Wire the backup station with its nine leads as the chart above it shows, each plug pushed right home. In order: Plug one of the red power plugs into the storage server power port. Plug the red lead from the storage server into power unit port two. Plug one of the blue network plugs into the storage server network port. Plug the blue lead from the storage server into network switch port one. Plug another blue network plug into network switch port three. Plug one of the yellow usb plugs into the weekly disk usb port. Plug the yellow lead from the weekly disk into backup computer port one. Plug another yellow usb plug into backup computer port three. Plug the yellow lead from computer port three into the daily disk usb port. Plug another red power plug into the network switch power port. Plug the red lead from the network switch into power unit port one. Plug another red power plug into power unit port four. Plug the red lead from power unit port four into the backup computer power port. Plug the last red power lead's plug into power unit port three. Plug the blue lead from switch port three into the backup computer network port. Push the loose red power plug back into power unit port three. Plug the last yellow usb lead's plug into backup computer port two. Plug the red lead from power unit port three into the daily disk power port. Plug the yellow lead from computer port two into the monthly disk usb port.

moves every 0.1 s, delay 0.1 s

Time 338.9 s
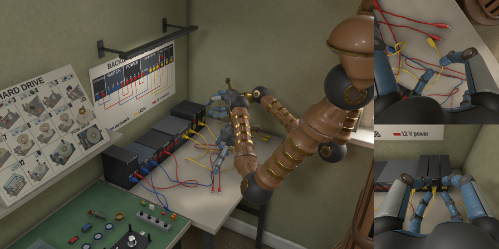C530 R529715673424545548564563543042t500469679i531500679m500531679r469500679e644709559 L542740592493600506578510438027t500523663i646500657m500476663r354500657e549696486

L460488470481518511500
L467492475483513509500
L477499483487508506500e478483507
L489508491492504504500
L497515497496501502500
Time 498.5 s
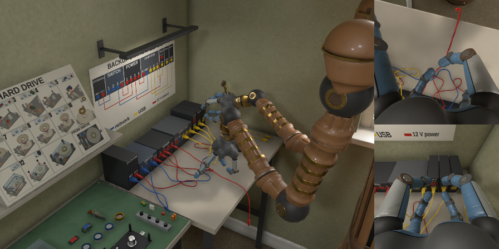C530 R522715664424545547564563543042t500469679i531500679m500531679r469500679e626705541 L540742572502599513525513404019t500520663i646500657m500481663r354500658e583709475

L517507481494544504500i501500499
L517511481494539504500i501500499
L515514482494531503500
L512517486495521501500
L510519490496513500500
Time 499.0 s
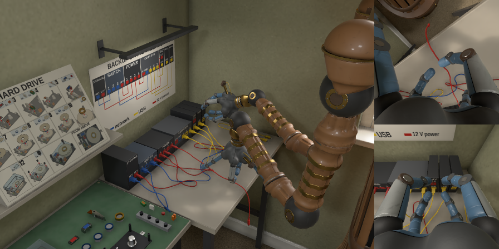C530 R523715664424545547564563543042t500469679i531500679m500531679r469500679e626705541 L548748561500600502454502411019t500520663i645500659m500480663r355500659e589711469

L506519494498506500500i502500498
L502516498
L500512499
L500507499t500497500i502500498m500502500
Lt500495500i502500498m500505500
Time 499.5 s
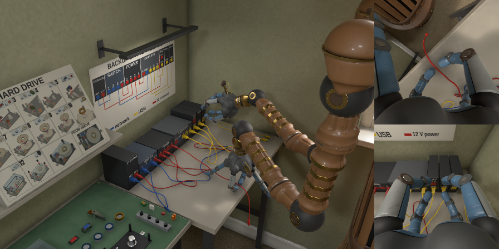C530 R522715664424545547564563543042t500469679i531500679m500531679r469500679e626705541 L550757559501600500447500415019t500520663i644500659m500480663r355500659e591711467

L501500499t500495500
Lt500495500m500505500
Lt500495500m500505500
Lt500495500m500505500
Lt500495500m500505500
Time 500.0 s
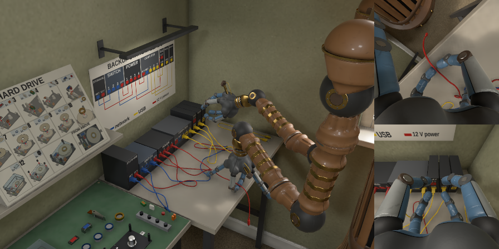C530 R522715664424545547564563543042t500469679i531500679m500531679r469500679e626705541 L550757559501600500447500415005t500512663i643500660m500487663r355500659e592711467

Lt500495500m500505500
Lt500498500m500502500
Lt500495496i501500499m500509494r501500501
Lt500489490i497500502m500517485r504500504
Lt500485487i493500505m500523480r508500507
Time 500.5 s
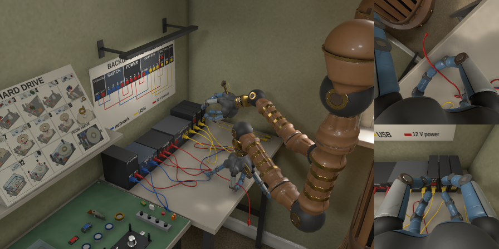C530 R522715664424545547564563543042t500469679i531500679m500531679r469500679e626705541 L550757559501600500447500415000t500507662i643500661m500492662r356500659e592711467

Li492500506r509500508
Li495500504m500520483
L501500499500500500500t500488490i498500501r510500507
L501497500500500501500i499500500r510500507
L501491500501500502500m500521482
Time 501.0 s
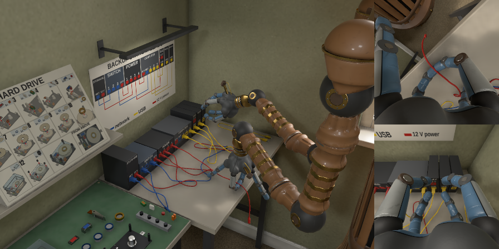C530 R522715664424545547564563543042t500469679i531500679m500531679r469500679e626705541 L550757559499600501447500415000t500506661i630500670m500493661r364500666e592711467

L500484501502500504500i495500503
L498477502504500506500i493500504r499500500
R501499499 L496469505505500508500i492500504
L494463508506500510500
L491460512507500511500i496500502
